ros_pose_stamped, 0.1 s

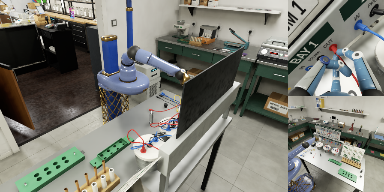R 806 -106 209, 84 -22 -50, -55 -32 -77, 17, tips 0 27 99, 9 5 144, -10 6 144. Base. Camera 1104 -984 794, -56 65 -51, 75 66 2
pose: {position: {x: 0.8059, y: -0.1062, z: 0.2093}, orientation: {x: -0.673, y: 0.545, z: -0.456, w: 0.205}}
gripper: {position: 0.0166}
thumb: {thumb_x: 0.0000, thumb_y: 0.0274, thumb_z: 0.0991}
index: {index_x: 0.0087, index_y: 0.0053, index_z: 0.1440}
middle: {middle_x: -0.0096, middle_y: 0.0059, middle_z: 0.1443}
base: {forward: 0.0000, left: 0.0000, turn_left: 0.000}

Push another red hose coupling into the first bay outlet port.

pose: {position: {x: 0.8038, y: -0.1063, z: 0.2103}, orientation: {x: -0.673, y: 0.546, z: -0.456, w: 0.205}}
gripper: {position: 0.0250}
thumb: {thumb_x: 0.0000, thumb_y: 0.0272, thumb_z: 0.0988}
index: {index_x: 0.0157, index_y: 0.0093, index_z: 0.1430}
middle: {middle_x: -0.0166, middle_y: 0.0099, middle_z: 0.1433}
base: {forward: -0.0002, left: 0.0000, turn_left: 0.000}
